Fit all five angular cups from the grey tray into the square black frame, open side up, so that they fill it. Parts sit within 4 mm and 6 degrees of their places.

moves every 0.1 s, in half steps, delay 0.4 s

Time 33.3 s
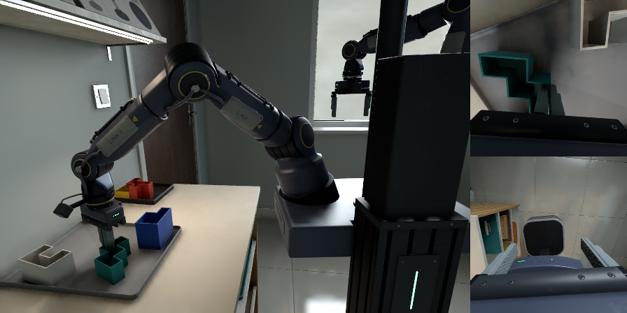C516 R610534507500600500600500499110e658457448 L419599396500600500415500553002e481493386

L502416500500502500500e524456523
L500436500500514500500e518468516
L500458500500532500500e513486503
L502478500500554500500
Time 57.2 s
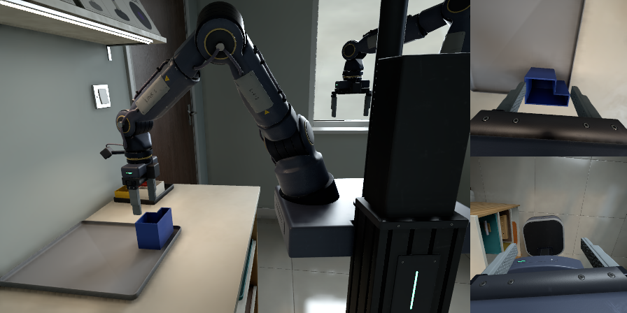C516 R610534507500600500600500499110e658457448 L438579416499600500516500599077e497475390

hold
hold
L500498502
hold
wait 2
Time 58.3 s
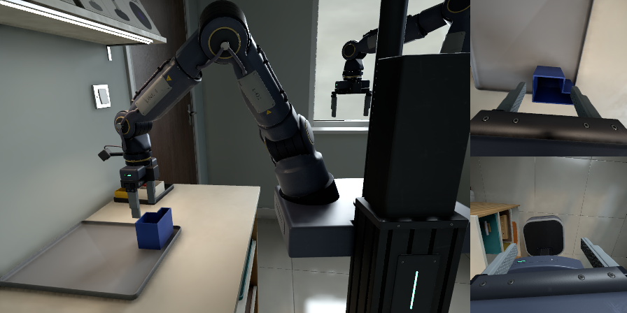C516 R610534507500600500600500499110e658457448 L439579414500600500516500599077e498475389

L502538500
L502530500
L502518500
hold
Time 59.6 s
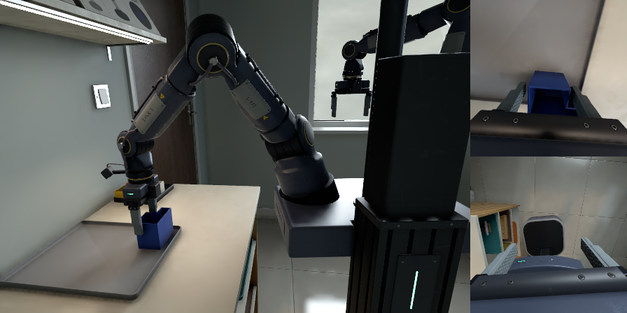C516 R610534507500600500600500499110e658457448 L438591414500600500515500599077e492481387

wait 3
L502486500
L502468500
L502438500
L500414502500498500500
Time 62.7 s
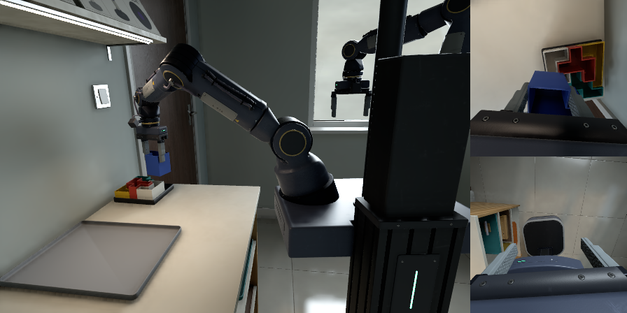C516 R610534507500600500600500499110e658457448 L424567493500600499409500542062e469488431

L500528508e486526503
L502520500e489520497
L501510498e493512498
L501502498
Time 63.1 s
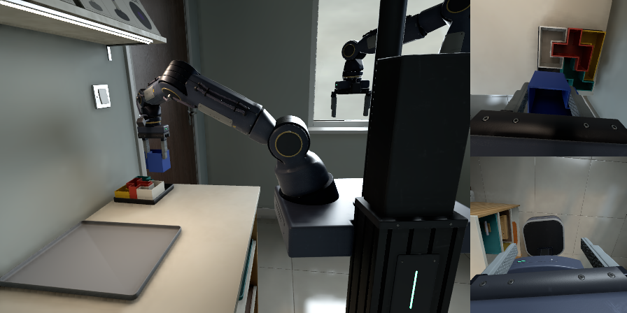C516 R610534507500600500600500499110e658457448 L422570506500600499403501523062e464497441

hold
hold
hold
hold
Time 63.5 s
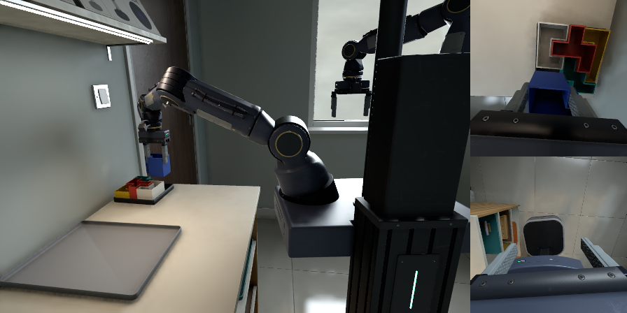C516 R610534507500600500600500499110e658457448 L422574506500600499403500522062e462501441

L503496497
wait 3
L501508498500498498500
L501520498
L501530498
L501530498
L501530496
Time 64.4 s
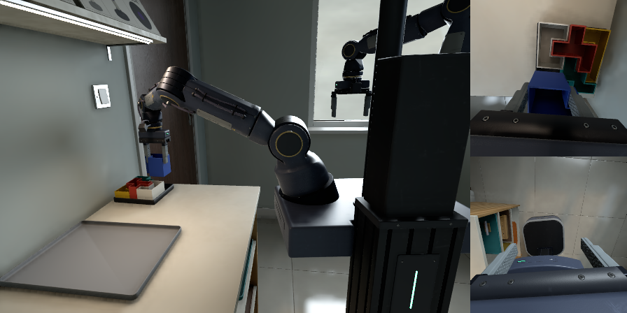C516 R610534507500600500600500499110e658457448 L422574506500600499403500522062e462501441

L499526496
L499526496
L499524496
L501520498
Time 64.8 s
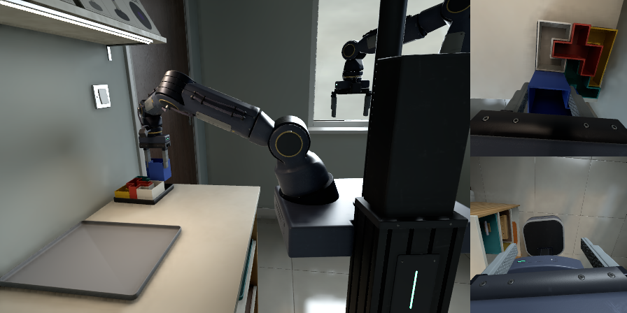C516 R610534507500600500600500499110e658457448 L422579506501600499402501522062e461504441

L501516498
L501516498
L504518499
L504514499
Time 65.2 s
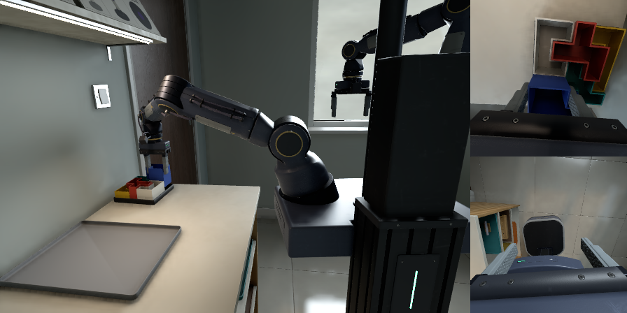C516 R610534507500600500600500499110e658457448 L421585506501600499402501522062e460507441

L502508500
L501502498
hold
hold
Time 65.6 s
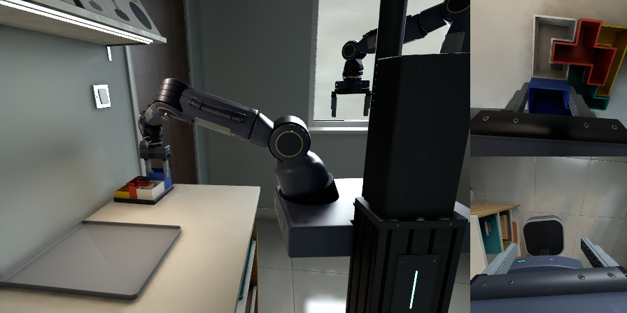C516 R610534507500600500600500499110e658457448 L421590506501600499402501522062e459509441

L502498500500500500510
hold
hold
hold
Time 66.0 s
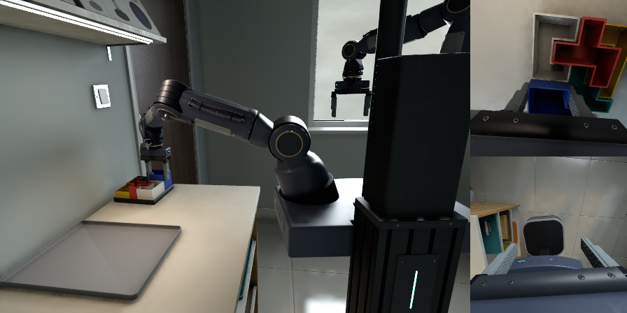C516 R610534507500600500600500499110e658457448 L421591506500600499402500522062e459509441

hold
hold
L501486498
L501470498
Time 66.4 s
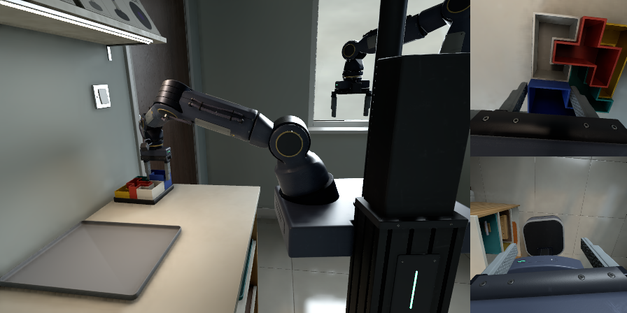C516 R610534507500600500600500499110e658457448 L421591506500600499402500522072e459509442

L500444498
L496424499500500500538
L480406503
L467404506
L452404508
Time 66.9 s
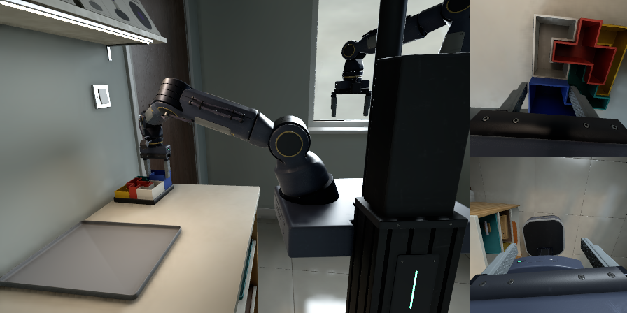C516 R610534507500600500600500499110e658457448 L421588506500600499402500522072e459508441

L452416508
L466436504500500502500
L486460501
L496478499
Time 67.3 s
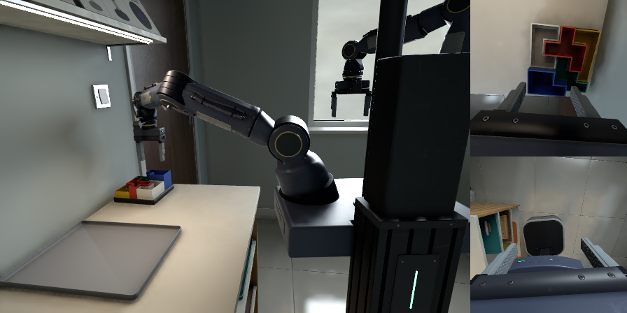C516 R610534507500600500600500499110e658457448 L417571507500600499402500522076e462503443

hold
L501498498
hold
hold
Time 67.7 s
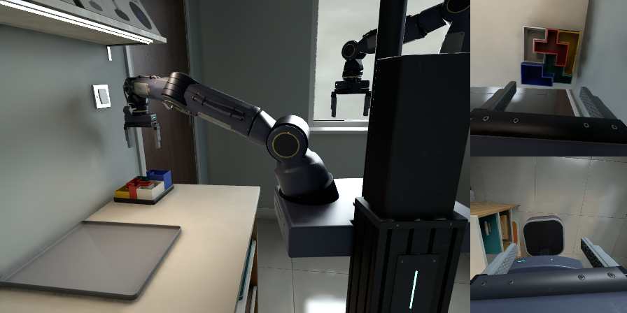C516 R610534507500600500600500499110e658457448 L410558508500600500402500522110e463504450

hold
hold
hold
hold
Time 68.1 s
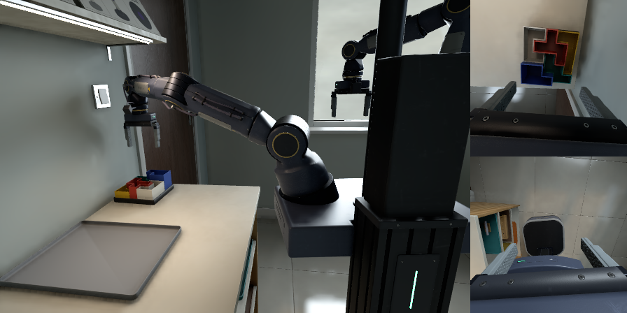C516 R610534507500600500600500499110e658457448 L410557508500600500402500522110e463504451

hold
hold
hold
hold
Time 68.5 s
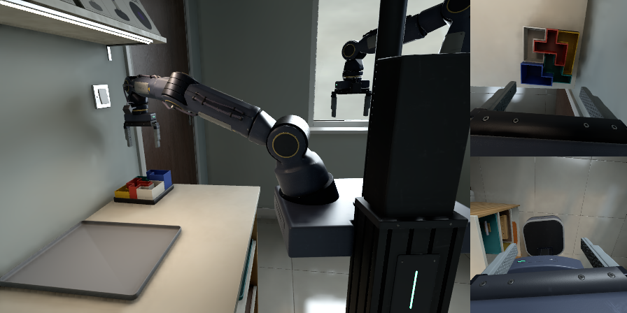C516 R610534507500600500600500499110e658457448 L410557508500600500402500522110e463504451

done
